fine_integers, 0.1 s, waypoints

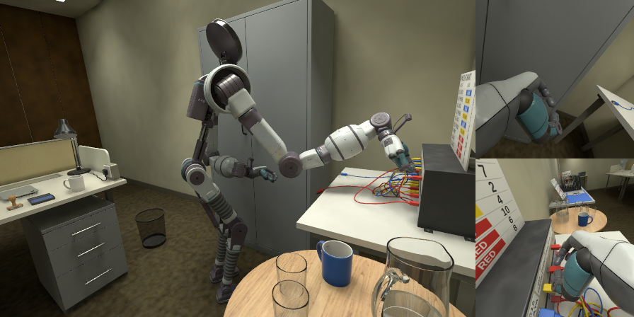R 622 -734 931, 33 -53 -78, -90 -43 -8, 0, tips 19 46 132, 27 74 136, 9 55 80. L 344 -117 757, 68 -54 -49, -61 -79 1, 5, tips 24 -40 133, 26 -77 135, 8 -54 93. Base. Camera -305 -1346 1251, 30 92 -24, 94 -33 -7
62204,-73444,93122,22815,-14821,8616,0,1890,4586,13178,2743,7400,13648,899,5510,7952,34422,-11731,75653,23265,-7931,13540,509,2407,-4007,13320,2637,-7700,13502,845,-5413,9258,0,0,0

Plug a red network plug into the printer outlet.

62810,-74006,92720,22640,-15007,8568,0,2660,6409,12209,3063,5354,12486,898,5415,7955,34625,-11822,75667,23283,-7939,13519,450,2361,-4018,13333,2558,-7700,13582,842,-5442,9214,14,40,7
